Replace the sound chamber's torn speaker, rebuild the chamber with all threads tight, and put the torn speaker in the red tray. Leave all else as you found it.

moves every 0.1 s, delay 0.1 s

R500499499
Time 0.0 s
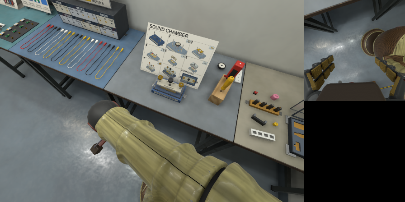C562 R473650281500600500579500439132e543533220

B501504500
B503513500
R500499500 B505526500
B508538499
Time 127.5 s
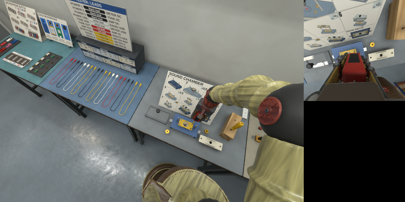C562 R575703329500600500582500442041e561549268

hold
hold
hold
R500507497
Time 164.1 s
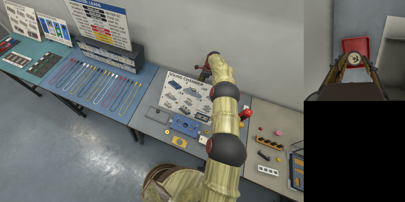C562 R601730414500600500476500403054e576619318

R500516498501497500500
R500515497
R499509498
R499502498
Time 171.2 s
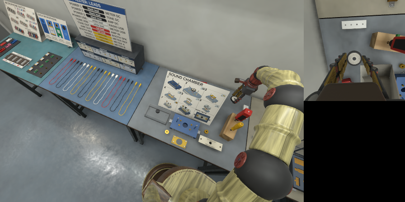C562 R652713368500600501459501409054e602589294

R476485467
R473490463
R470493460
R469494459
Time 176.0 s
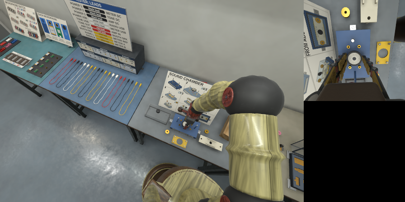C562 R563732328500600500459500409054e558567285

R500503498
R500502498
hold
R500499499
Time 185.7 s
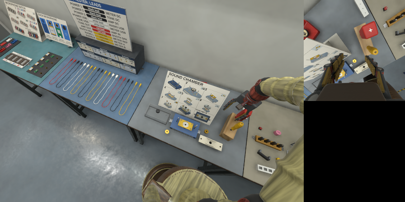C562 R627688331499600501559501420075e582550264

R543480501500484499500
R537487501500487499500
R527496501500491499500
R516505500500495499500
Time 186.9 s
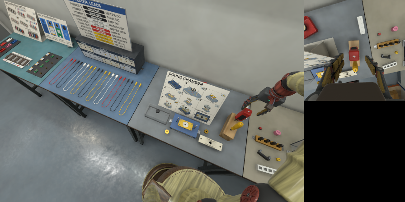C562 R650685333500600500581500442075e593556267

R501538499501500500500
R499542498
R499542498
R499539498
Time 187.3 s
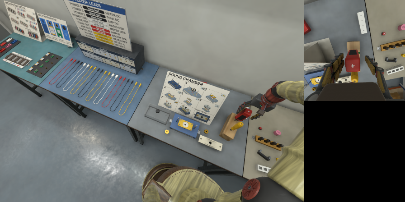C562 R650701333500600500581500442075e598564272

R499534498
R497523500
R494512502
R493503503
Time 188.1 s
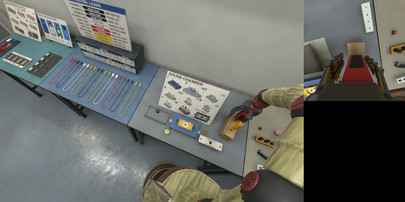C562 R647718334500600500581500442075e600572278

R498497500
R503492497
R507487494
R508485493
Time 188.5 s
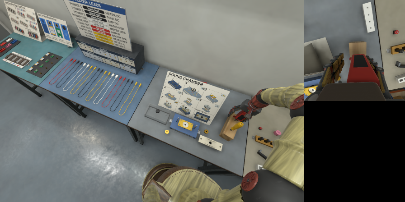C562 R647717335500600500581500442075e600572277

R507487494
R504491496
hold
hold
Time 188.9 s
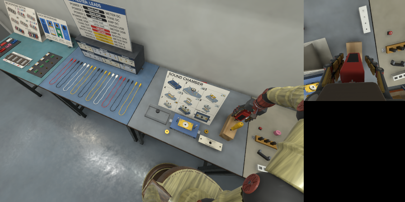C562 R649712333500600500581500442075e600569275

R500499499
R500499499500500500460
R500498499500500500460
R500498499500500500460
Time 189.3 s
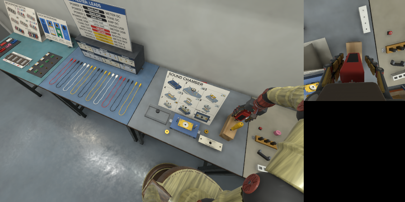C562 R649712333500600500581500442075e600569275

hold
R500499498500500500460
R500498498500500500460
R500498498500500500460
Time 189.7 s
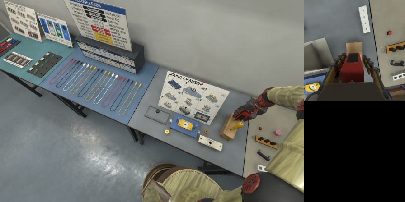C562 R650712333500600500581500442048e600569275

R500498499500500500460
R500498499500500500490
R500498499501500500490
R499497499501500500490
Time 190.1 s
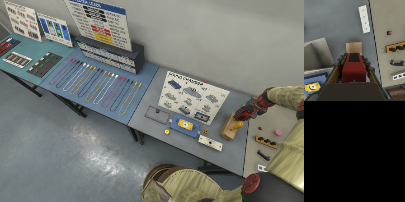C562 R650712333500600499581500442041e600569275

R499492499
R500484499
R500472499
R500464499
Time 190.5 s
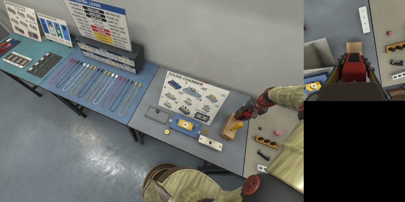C562 R649710333500600500581500442041e599567274

R499459499
R498460498
R491465497
R483471496
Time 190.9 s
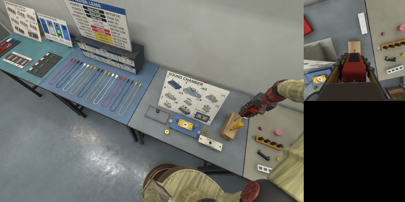C562 R649694333500600501581500442041e595559269

R471476494
R462479493
R454483491
R451486490
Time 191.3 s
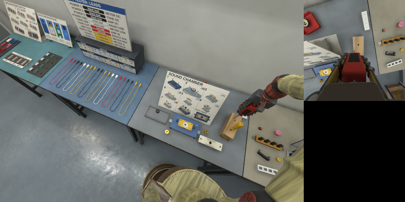C562 R637684331500600501581500442041e585551263

R450488490
R450488490
R450488490
R450488490
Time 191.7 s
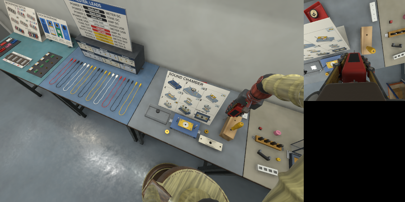C562 R616679327501600501581500442041e573543256

R451488490
R453489491
R459492492
R464496493
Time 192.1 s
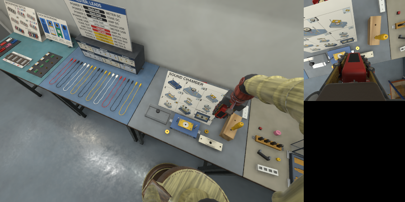C562 R593675323501600500581500442041e561537248

R469501494
R472505494
R475511494
R478517494
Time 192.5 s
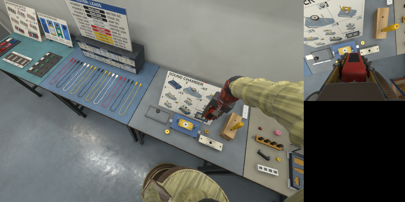C562 R581676322500600500581500442041e558537246

R482522496
R486526497
R490531496
R494532497
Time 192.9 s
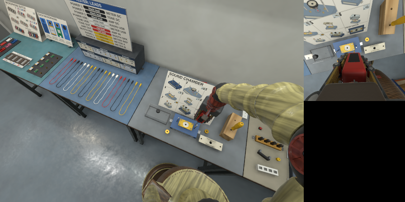C562 R573686320500600500581500442041e557540251

R497526497
R499517498
R499508498
hold
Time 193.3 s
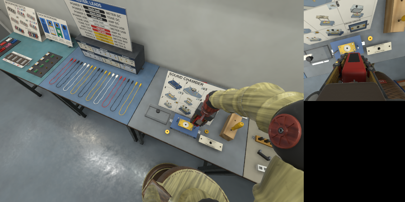C562 R571699319500600500581500442041e558545258

hold
hold
R500499499
R500501499
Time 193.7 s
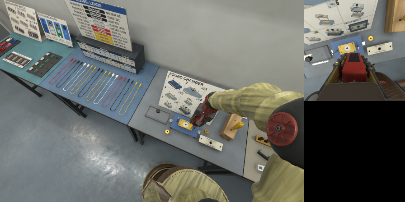C562 R571699319500600500581500442041e558545259

R500502498
R500502498
R500503498
R500505497
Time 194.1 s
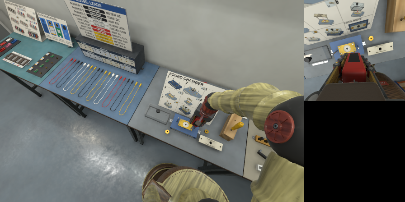C562 R571701319500600500581500442041e558546260

R500505497
R500506497
R500507497
hold
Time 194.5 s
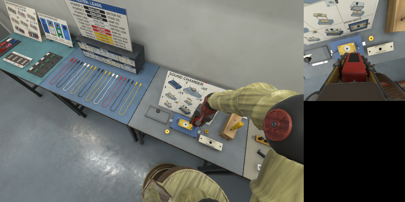C562 R571702320500600500581500442041e559546262

hold
R500508496
hold
hold
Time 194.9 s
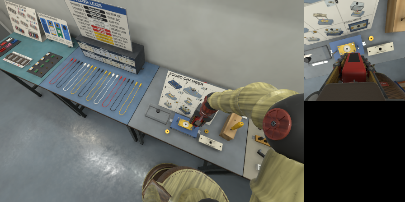C562 R571702320500600500581500442041e559546262

hold
R500508497
hold
R500509496
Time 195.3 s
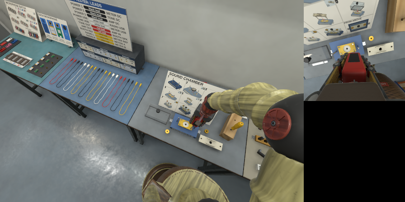C562 R571702320500600500581500442041e559547262

hold
hold
hold
hold
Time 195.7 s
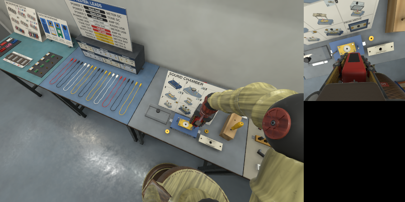C562 R571702320500600500581500442041e559547262

hold
hold
hold
hold
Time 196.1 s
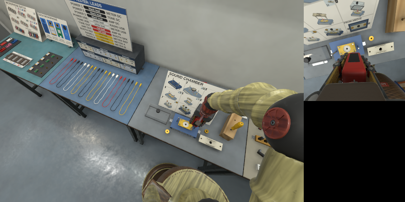C562 R571702320500600500581500442041e559547262

hold
hold
hold
hold
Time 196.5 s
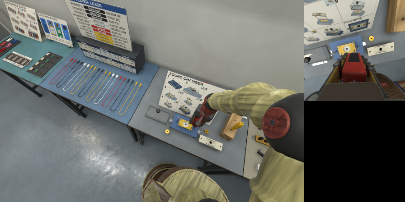C562 R571703320500600500581500442041e559547262

hold
hold
hold
hold
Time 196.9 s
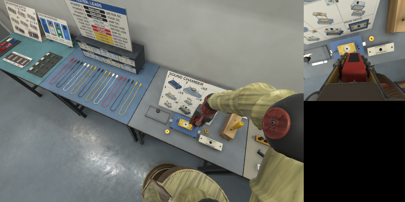C562 R571703320500600501582501443041e559547262

hold
hold
hold
R499502497500500500500
R499498496500499500500
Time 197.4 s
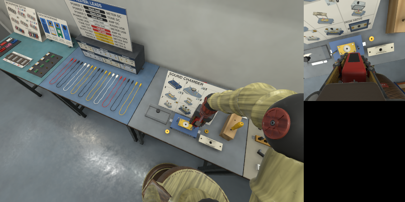C562 R571703320500600500582500443041e559547262

R500494496500499500500
R500491497
R500489497
R501491500
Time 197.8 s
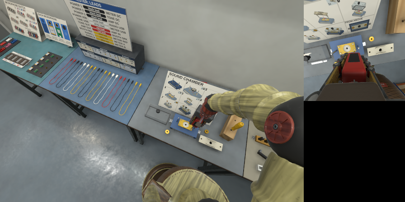C562 R571701319500600501583501444041e558546259

R504494509500501500500
R508496519500502500500
R510498521500502500500
R509498517
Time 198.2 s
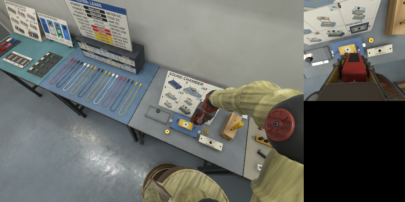C562 R572700323500600500582500443041e559546262

R505497508501501500500
R501496501
hold
hold
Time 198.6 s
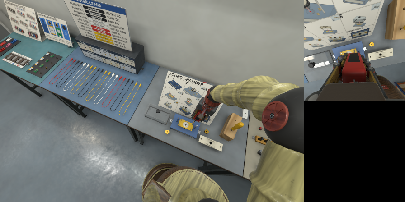C562 R574700328500600500581501442041e560547263

R500500499
R501502500
R500503499
R500502498500500499500
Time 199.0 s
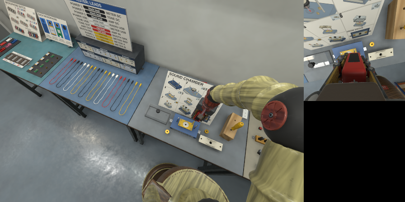C562 R575700328500600500581500442041e560548265

R500503497
R500504498
R500505497500500500500
R500507497
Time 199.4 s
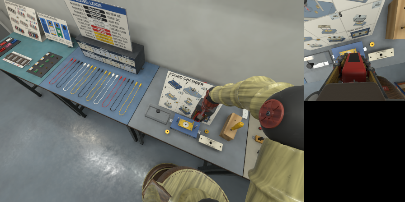C562 R575702328500600500581500442041e560549266

hold
R500507497
hold
hold
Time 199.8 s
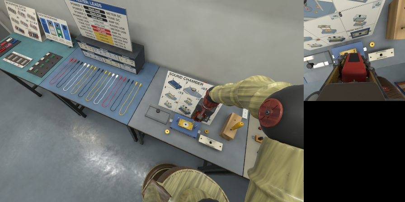C562 R575702329500600500581500442041e561549267

R500508496
hold
hold
hold
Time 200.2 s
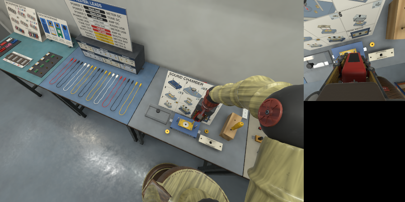C562 R575702329500600500581500442041e561549267

R500508496
R500509496
hold
hold
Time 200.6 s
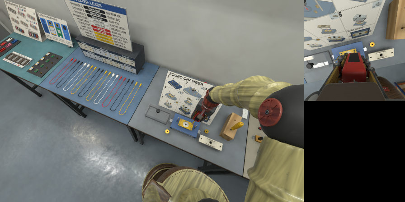C562 R575702329500600500581500442041e561549267

hold
hold
hold
hold
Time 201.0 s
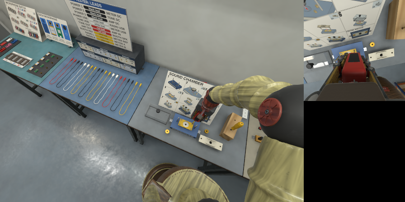C562 R575702329500600500581500442041e561549267

hold
hold
hold
hold
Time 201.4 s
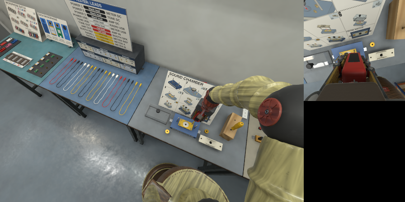C562 R575703329500600500581500442041e561549267

hold
hold
hold
hold
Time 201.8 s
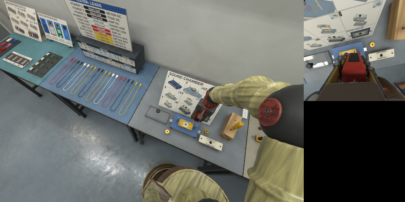C562 R575703329500600500582500443041e561549267

hold
hold
hold
hold
hold
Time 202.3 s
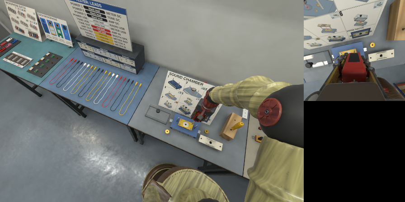C562 R575703329500600500583500444041e561549267

R499502497500501500500
R499498496500499500500
R500495496
R500491497
R500489497499500500500
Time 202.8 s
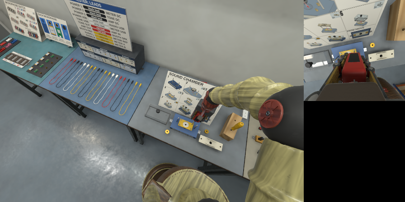C562 R574703327500600501583500444041e560549265

R498489499
R489494504
R478497510500501500500
R468499514500502500500
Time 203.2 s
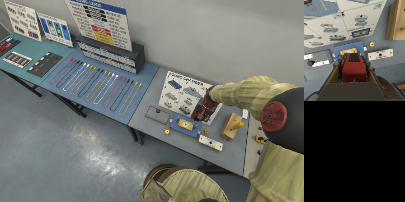C562 R572700328500600500583500444041e559547265

R464498516
R470497514501501501500
R479497509501501501500
R490496504
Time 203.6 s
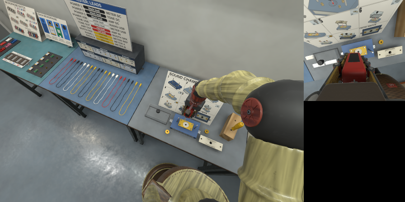C562 R559700335501600500582499442041e553549268

R497496501
R500497499
hold
hold
